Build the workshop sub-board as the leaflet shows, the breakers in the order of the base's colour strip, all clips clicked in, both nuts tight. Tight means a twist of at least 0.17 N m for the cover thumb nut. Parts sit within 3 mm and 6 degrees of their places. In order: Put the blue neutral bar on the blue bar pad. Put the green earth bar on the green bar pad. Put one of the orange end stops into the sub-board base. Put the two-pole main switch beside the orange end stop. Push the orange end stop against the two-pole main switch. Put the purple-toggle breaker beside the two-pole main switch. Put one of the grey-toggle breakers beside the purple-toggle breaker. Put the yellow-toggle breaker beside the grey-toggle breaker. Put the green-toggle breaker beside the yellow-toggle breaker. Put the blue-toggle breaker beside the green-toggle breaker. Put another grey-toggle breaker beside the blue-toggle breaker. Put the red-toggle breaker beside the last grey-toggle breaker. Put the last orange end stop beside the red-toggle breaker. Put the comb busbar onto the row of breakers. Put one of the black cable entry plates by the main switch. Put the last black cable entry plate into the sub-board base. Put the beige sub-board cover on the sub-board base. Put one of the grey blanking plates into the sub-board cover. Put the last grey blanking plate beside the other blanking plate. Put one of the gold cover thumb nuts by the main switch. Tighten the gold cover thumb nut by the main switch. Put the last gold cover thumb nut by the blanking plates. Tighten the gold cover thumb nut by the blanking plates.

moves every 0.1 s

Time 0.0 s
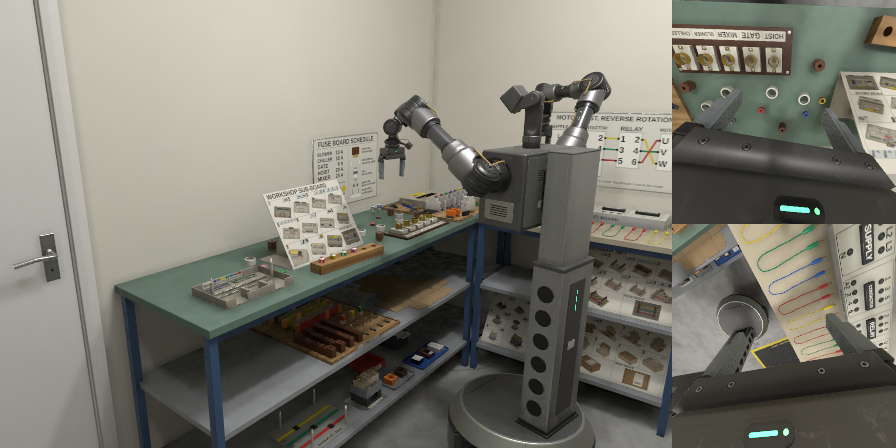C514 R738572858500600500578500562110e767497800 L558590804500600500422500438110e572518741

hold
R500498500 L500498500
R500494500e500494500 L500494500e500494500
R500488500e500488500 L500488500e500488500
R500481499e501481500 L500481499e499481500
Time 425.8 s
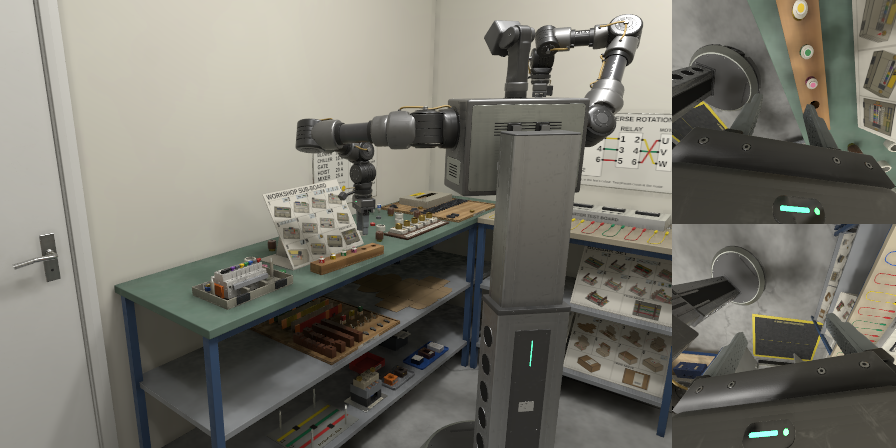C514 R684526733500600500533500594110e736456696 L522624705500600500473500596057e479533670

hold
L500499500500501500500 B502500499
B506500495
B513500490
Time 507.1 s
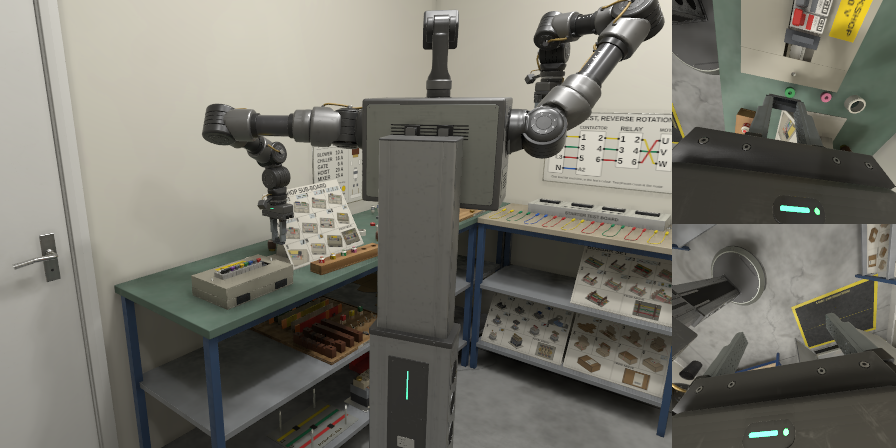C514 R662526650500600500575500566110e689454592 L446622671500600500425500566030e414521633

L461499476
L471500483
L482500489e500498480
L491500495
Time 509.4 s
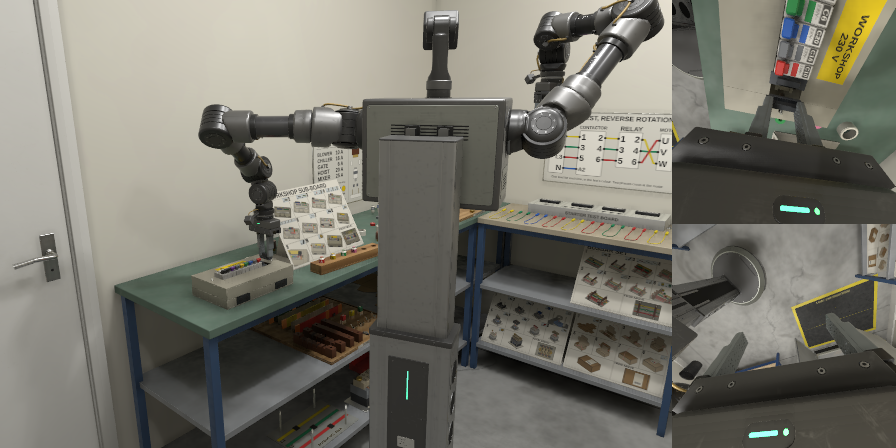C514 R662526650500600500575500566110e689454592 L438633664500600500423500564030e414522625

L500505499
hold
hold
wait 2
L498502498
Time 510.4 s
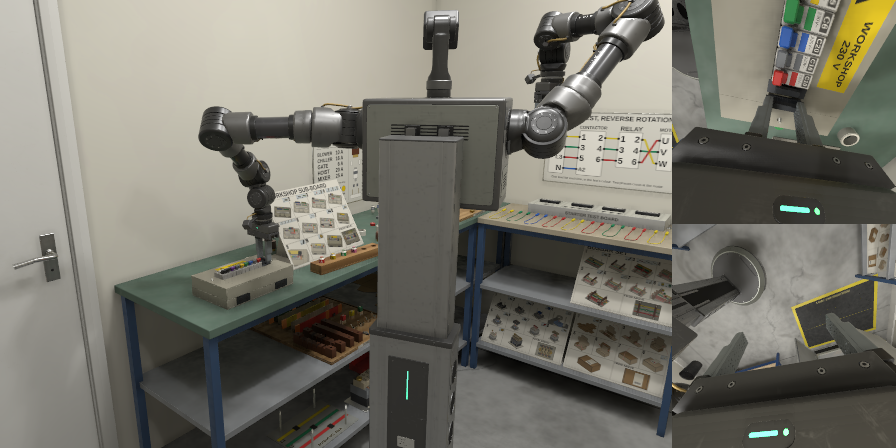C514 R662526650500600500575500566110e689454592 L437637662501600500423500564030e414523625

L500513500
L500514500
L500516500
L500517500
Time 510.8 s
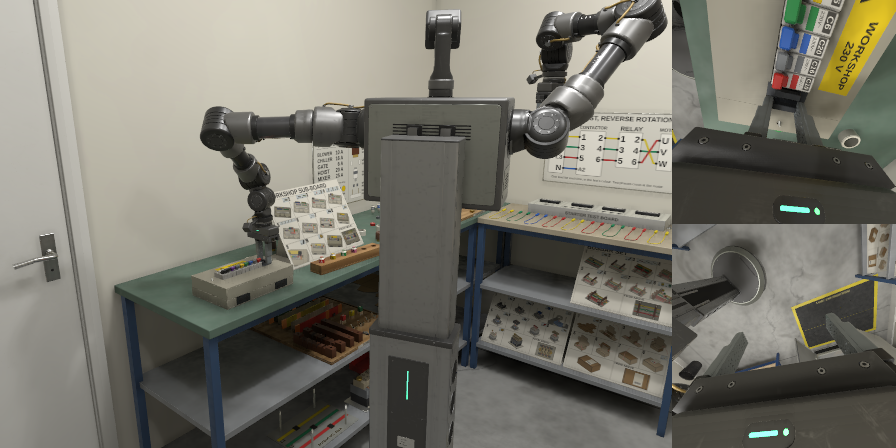C514 R663526649500600500575500566110e689454592 L437638662500600501423499564031e414524626

hold
hold
hold
L500508500500500500500
L500501500500500500514
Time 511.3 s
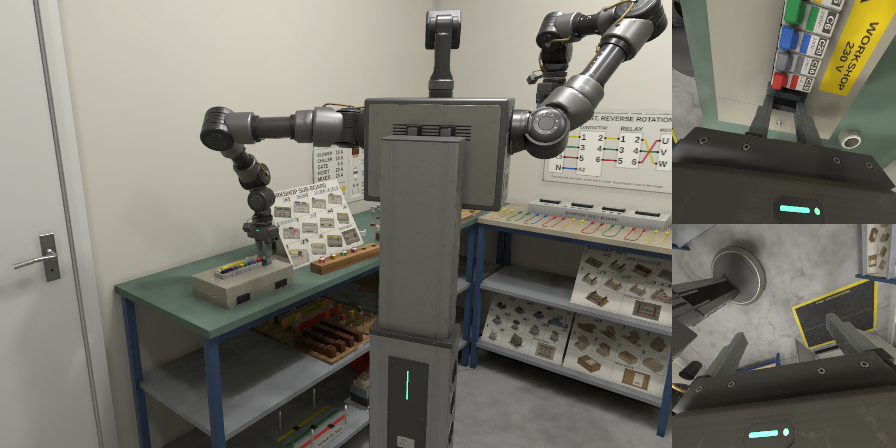C514 R663526649500600500575500566110e689455592 L437638662500600501423499564031e414524626

L500500500
hold
hold
L502498499
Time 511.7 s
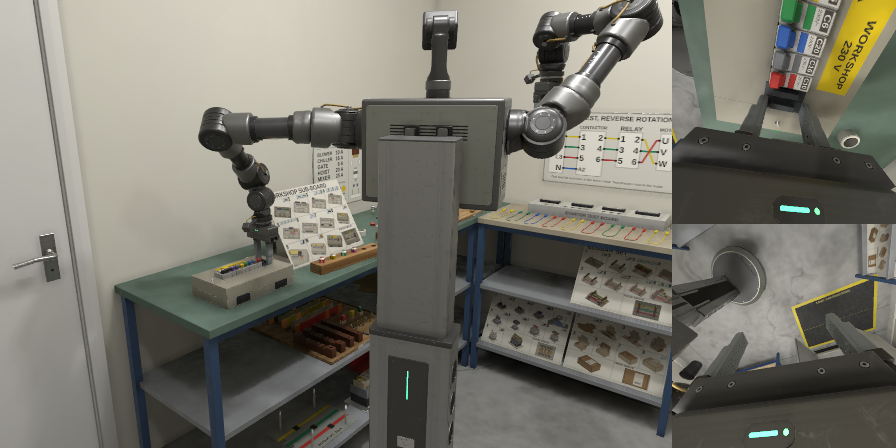C514 R662526650500600500575500566110e689454592 L437638662500600501423500564044e414524626

L501492500e500499494
L500483501e500496488
L502470502500501500500
L508463504500503500500
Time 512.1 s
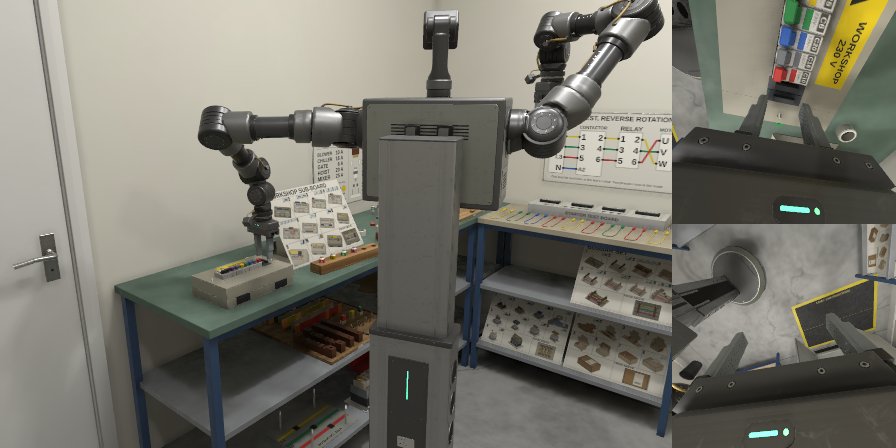C514 R662526650500600500575500566110e689454592 L437632663500600501424500564045e414522622

L523471513500509500500
L539486524500516500500
L548497531499521500500
L549500533499522500500
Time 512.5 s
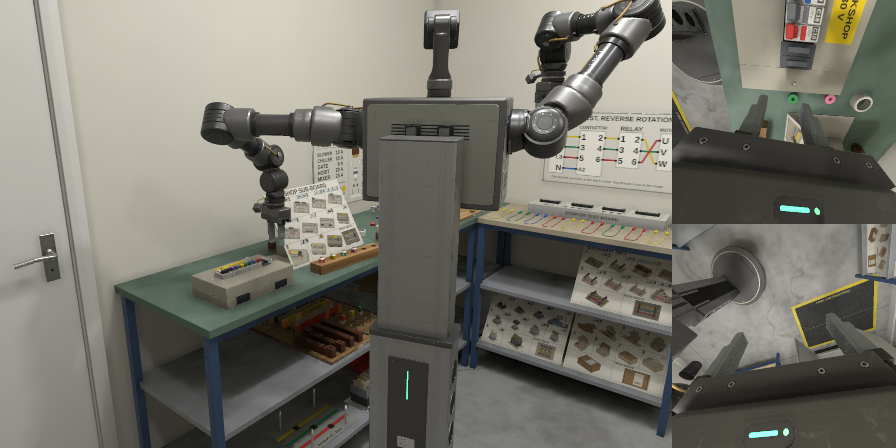C514 R662526649500600500575500566110e689454592 L450624670500600501437499577045e414521633

L549501532500521500500
L548501531500521500500
L549500530500521500500
L548499530500521500500
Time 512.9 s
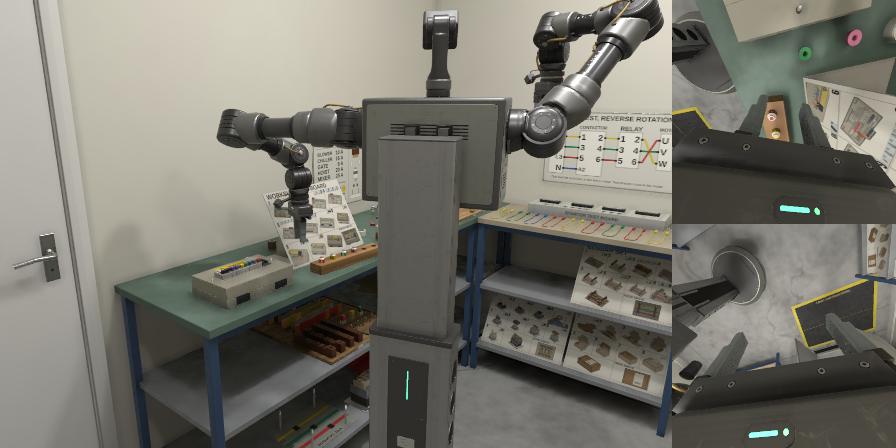C514 R662526650500600500575500566110e689454592 L469624682500600500462500592045e421526658

L548497531500521500500
L547495534500521500500
L542489536500520500500e534503548
L537481538500519500500e532496541
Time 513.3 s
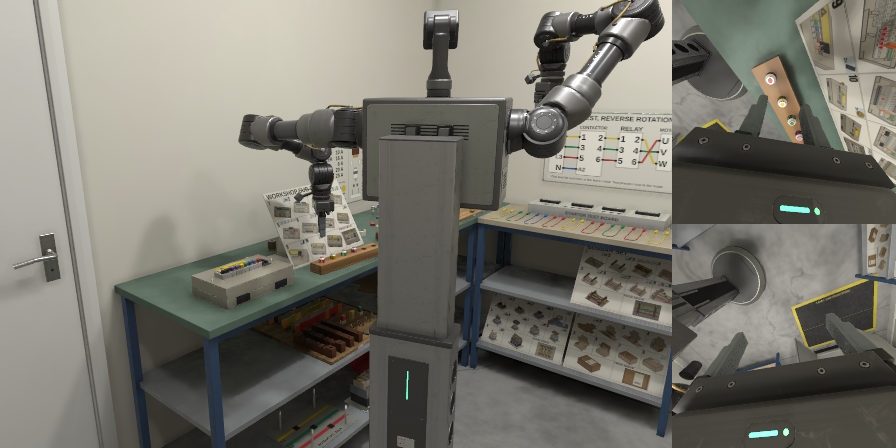C514 R662526650500600500575500566110e689454592 L487622695500600500489500599045e434530679

L528472539500517500500e527488532
Re500500499 L521466538500515500500e522481524
Re500500499 L514461539500514500500e519472519
L510459538500513500500e517466515
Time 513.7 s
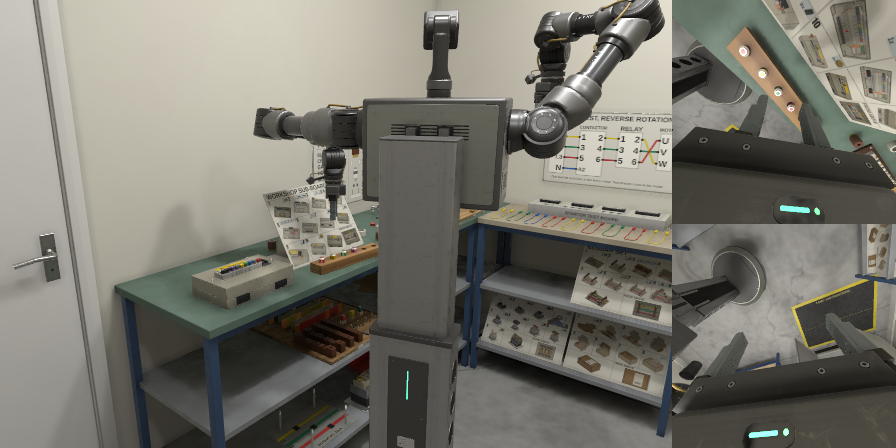C514 R662526650500600500575500566110e689454592 L496610711500600500511500599045e443523690

L507461535500511500500e517464512
L506466531500509500500e514468509
L504475523500506500500e513476507
L502484514500504500500e509484504
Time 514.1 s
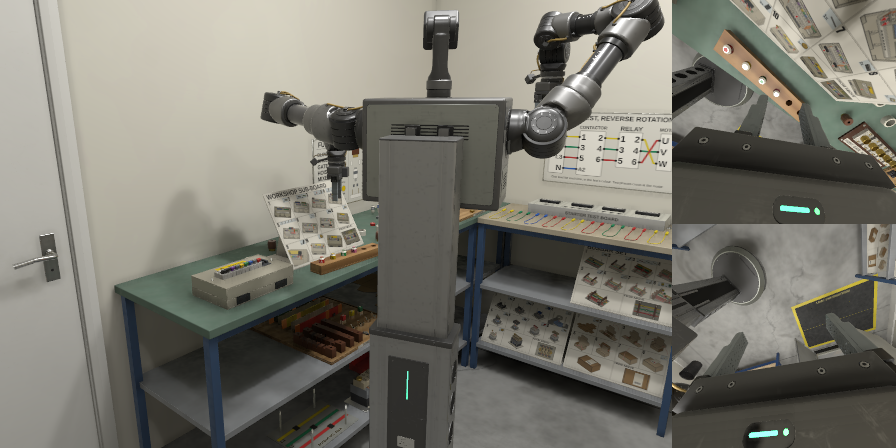C514 R662526650500600500575500566110e689454592 L499596723500600500524500597045e449510694

L501493506
L500497502501501500500
hold
hold
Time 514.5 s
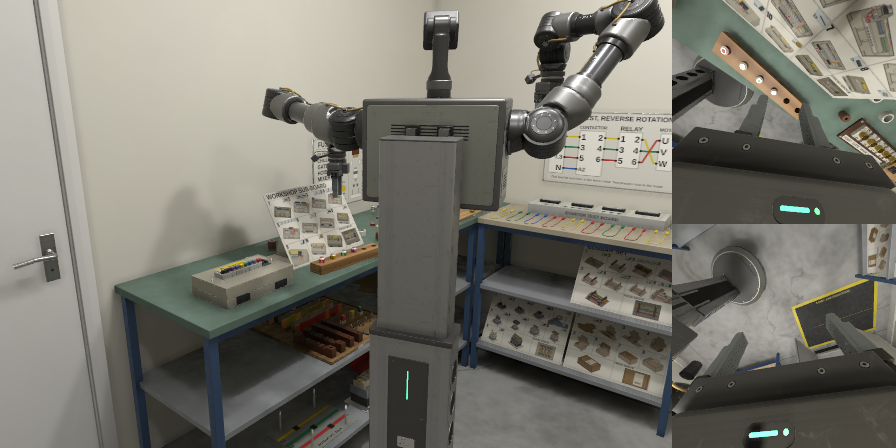C514 R662526650500600500575500566110e688454592 L499594725500600500526500597045e450508694

hold
B502500499
B506500497
B512500495
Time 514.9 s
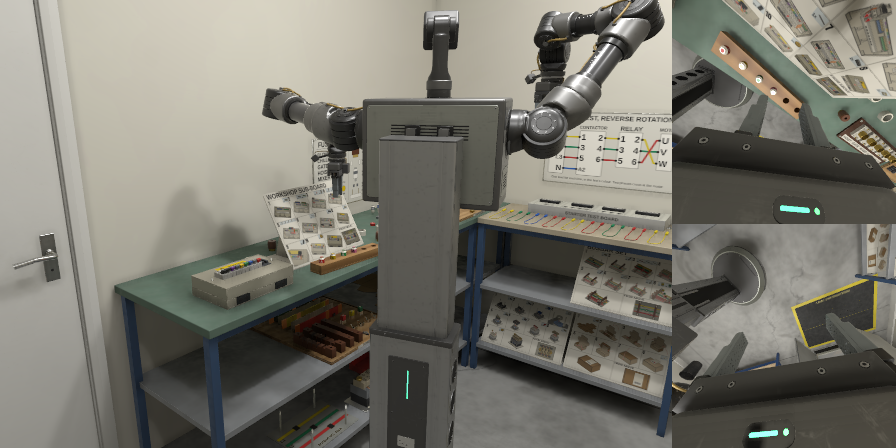C514 R662526650500600500576500565110e689454593 L500594725500600500526499597045e451508695

B520500493
B527500490
B533500487
B539499485
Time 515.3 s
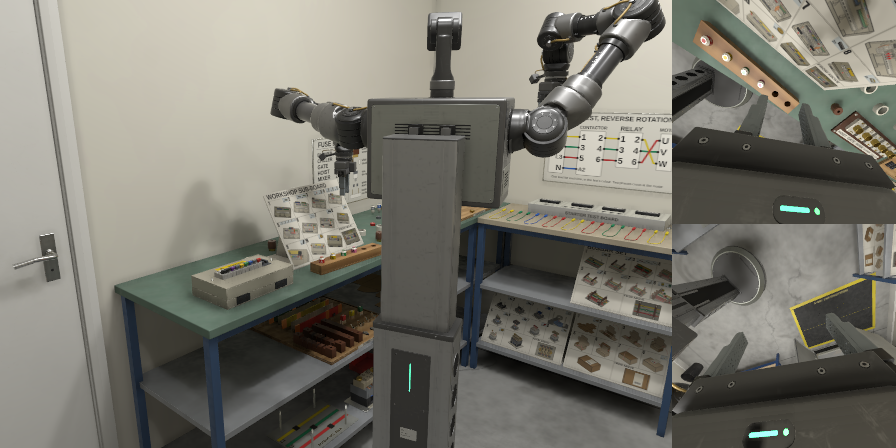C514 R668526657500600500577500564110e693454599 L507594736500600500528499596045e458508707

B546499483
B551499482
B555499481
L502501502 B560499478
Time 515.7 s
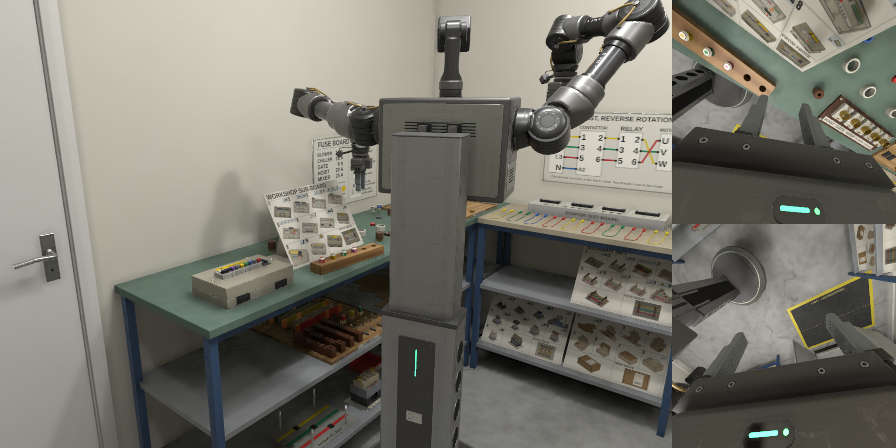C514 R681526669500600500580500559110e703454610 L524594757500600500533500594045e473508731

B565499476
B568498475
R502501500 B572498474
B573498474
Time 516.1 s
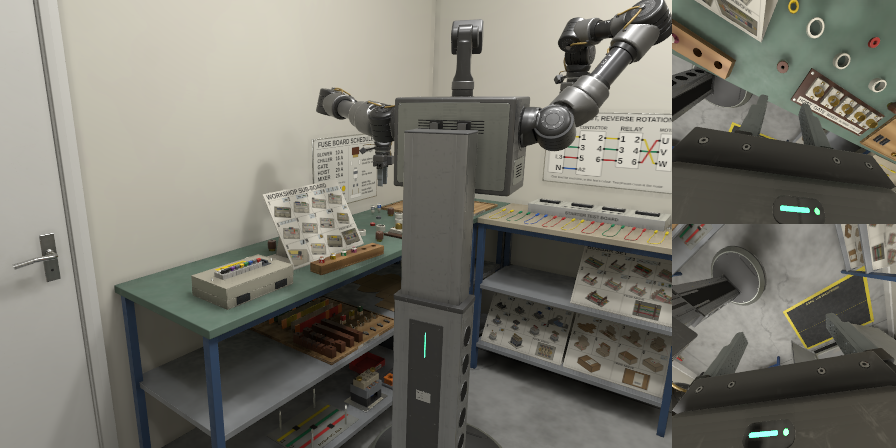C514 R699526686500600500585500553110e716454625 L550594785500600500540500591045e497508763

B575498475
B577498472
B577498473
B576498472
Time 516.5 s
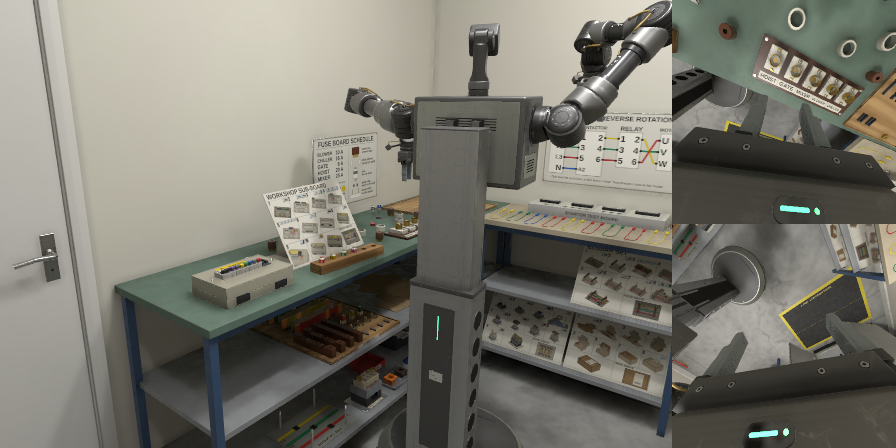C514 R720526703500600500588500547110e733454641 L579594814500600500547500588045e524508795

B576498472
B575498473
B573498474
B569498475
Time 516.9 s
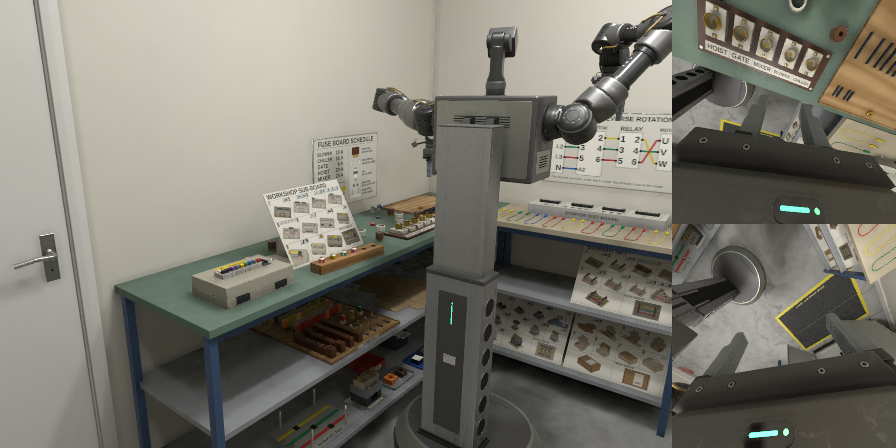C514 R743526718500600500592500539110e751454655 L612594840500600500554500584045e555508826

B566498477
B562499479
B557499480
B552499481
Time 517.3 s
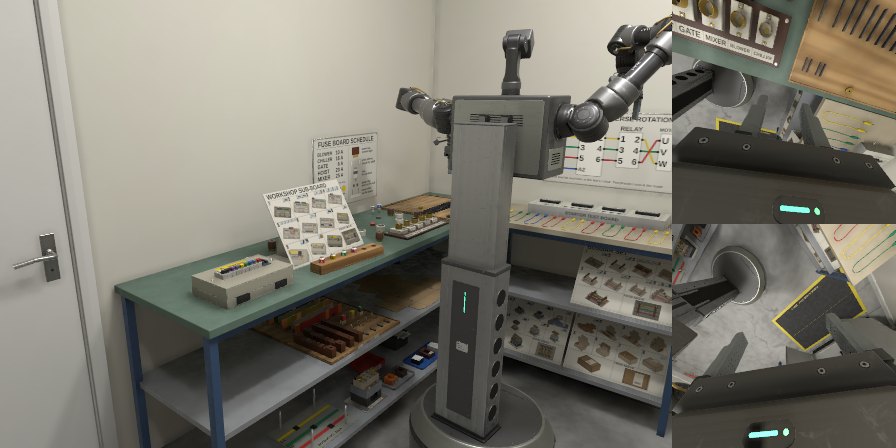C514 R761526729500600500594501534110e766454666 L636594858500600500559500581045e582508849

B548499481
R499499499 B543499485
L499499499 B535499487
B529499490
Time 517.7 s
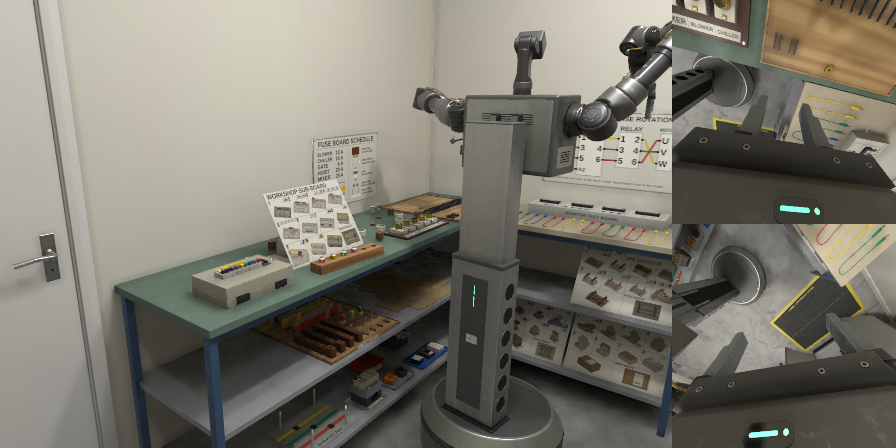C514 R778526737499600500596501529110e777454673 L660594872500600500563500577045e602508864

L497499498500500500500 B523500493
B516500496
B509500497
hold
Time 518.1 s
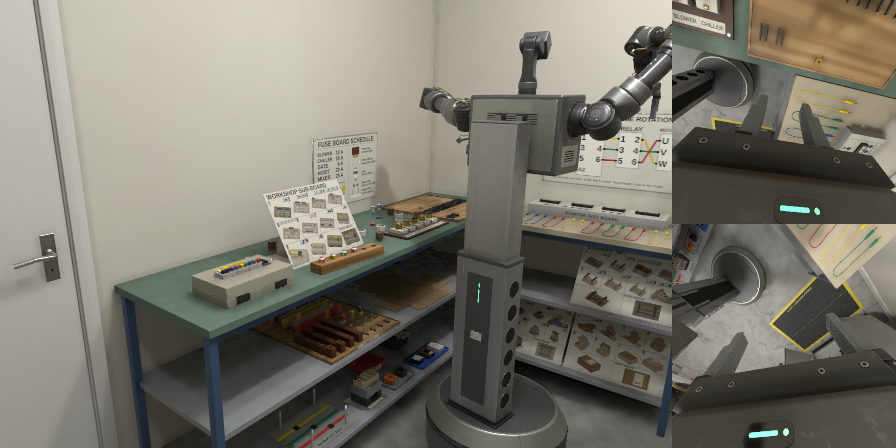C514 R783526740500600500596501527110e782454676 L667594877500600500564500577045e610508870

hold
hold
hold
hold
